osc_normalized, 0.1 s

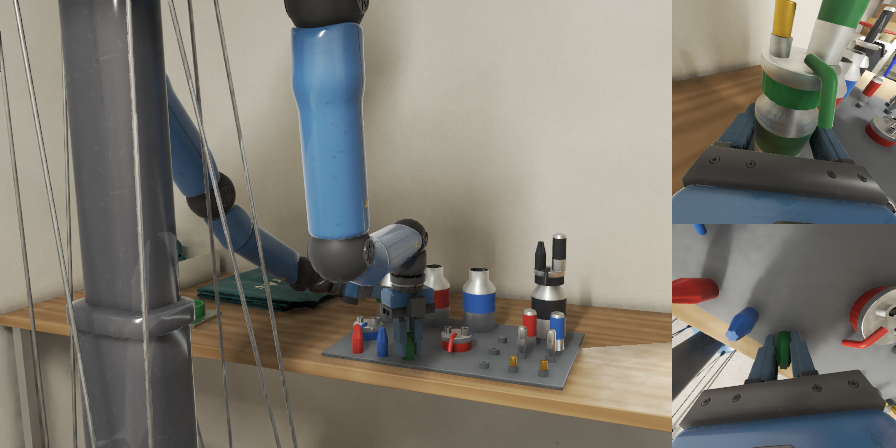R 420 -176 870, 0 0 -100, 79 -62 0, 22. L 649 -29 916, 65 -71 -26, -74 -68 1, 71. Base. Camera -775 -730 1338, 85 51 -16, 51 -86 -3

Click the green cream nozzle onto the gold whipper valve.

[0.000, 0.000, 0.037, 0.000, 0.000, 0.000, 0.77, 0.000, 0.000, 0.000, 0.000, 0.000, 0.000, -0.28, 0.000, 0.000, 0.000]
